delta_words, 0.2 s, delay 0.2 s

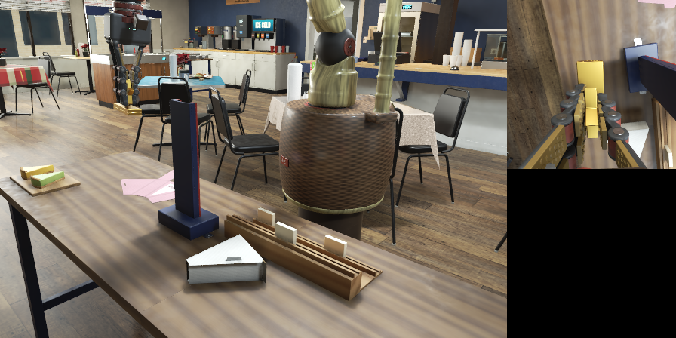R -294 139 927, -9 100 -3, 78 9 62, 11. Base. Camera 511, 0 32 95, 100 -1 0

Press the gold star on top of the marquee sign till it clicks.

R right 71 up 49 away 42 tipnear 1 ccw 7 tipleft 1 close 10 B500500500
